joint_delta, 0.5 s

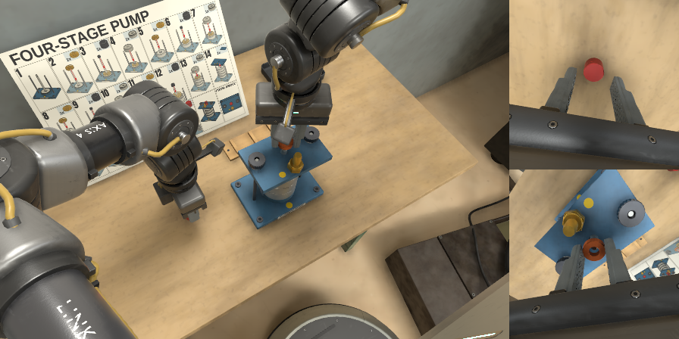R joints 112 -3 -116 97 -61 19 39, 480 0 202, 0 0 -100, 50 87 0, 27. L joints 90 23 -117 94 -64 -2 71, 519 191 49, 0 0 -100, -100 0 0, 44. Torso joints 787. Camera 200 243 739, 41 -27 -87, -50 -87 3

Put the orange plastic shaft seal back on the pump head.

R486499495501506482502490 L489497497489507494493500
